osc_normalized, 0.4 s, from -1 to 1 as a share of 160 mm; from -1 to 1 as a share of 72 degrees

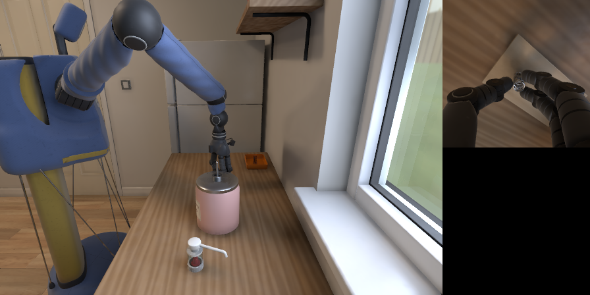R 556 -579 54, -1 0 -100, 4 -100 0, 11, tips 0 -17 176, 15 17 178, -15 17 178. Base. Camera 55 -1435 548, 48 81 -34, 86 -52 -1

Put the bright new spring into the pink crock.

[0.001, 0.001, -0.006, 0.000, 0.000, 0.000, 1.00, 0.000, 0.075, -0.024, 0.000, -0.064, -0.014, 0.000, -0.064, -0.014, 0.000, 0.000, 0.000]
